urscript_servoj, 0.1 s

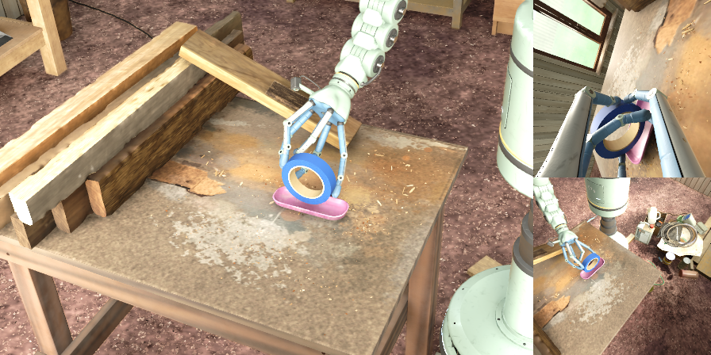R joints -10 28 19 22 81 20 37, 539 222 89, 33 81 -49, -61 -21 -76, 99, tips 0 -14 190, 14 -4 191, 26 36 192, -64 88 188, 33 11 144. Torso joints 204. Camera 72 1463 1086, 31 -73 -61, -94 -34 -7
servoj([-0.1769, 0.4943, 0.3250, 0.3844, 1.4155, 0.3412, 0.6401])
rq_move(117)
set_thumb([0.000, -0.014, 0.190])
set_index([0.014, -0.004, 0.191])
set_middle([0.026, 0.036, 0.192])
set_ring([-0.064, 0.088, 0.188])
set_little([0.033, 0.011, 0.144])
set_torso([0.204])

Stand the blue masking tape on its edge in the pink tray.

servoj([-0.1790, 0.5001, 0.3164, 0.3787, 1.4176, 0.3457, 0.6582])
rq_move(138)
set_thumb([0.000, -0.004, 0.187])
set_index([0.006, -0.002, 0.189])
set_middle([0.025, 0.036, 0.192])
set_ring([-0.055, 0.076, 0.194])
set_little([0.033, 0.010, 0.144])
